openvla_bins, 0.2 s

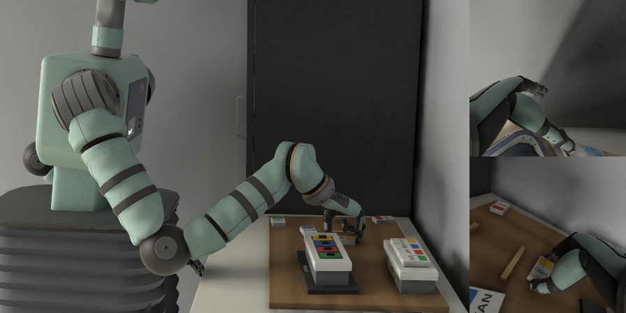R 220 160 1332, 6 86 51, 99 4 -17, 25, tips 13 12 104, 12 63 105, 5 37 57. L -105 288 1751, 59 63 -51, -34 -38 -86, 81, tips 13 10 103, 18 -89 104, 3 -89 105. Base. Camera 1301, 0 -98 -20

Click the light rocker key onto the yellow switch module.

128 128 128 128 128 128 33 128 128 128 128 128 128 128 128 127 128 128 128 128 128 128 255 128 128 128 128 128 128 128 128 128 128 128 128
